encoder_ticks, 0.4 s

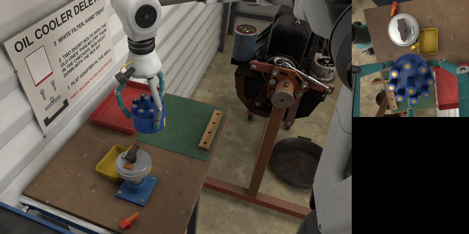R joints 58 67 -61 114 -102 94 -89, 415 -283 1034, 0 0 -100, 67 -74 0, 88, tips 0 -48 198, 43 26 199, -45 27 199. Torso joints 504. Camera 211 274 1572, 16 -72 -68, -98 -22 0
2703,2810,1354,3341,889,3115,1037,88,0,-48,198,43,26,199,-45,27,199,504

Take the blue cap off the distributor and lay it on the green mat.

2598,2910,1326,3274,865,2955,900,73,0,-12,191,-7,-1,184,7,-4,183,504
